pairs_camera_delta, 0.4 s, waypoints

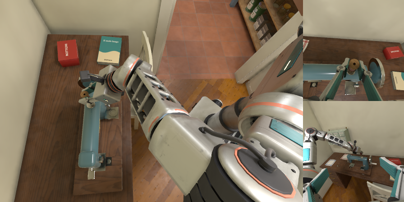R 284 -336 436, -82 57 6, -53 -80 29, 144. L -235 -17 614, -73 20 65, 10 -91 40, 27. Camera 918, 10 -38 -92

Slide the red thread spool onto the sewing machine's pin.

R: position x=+0 y=+0 z=+0 grip=+1 | L: position x=-1 y=+2 z=+11 grip=-4
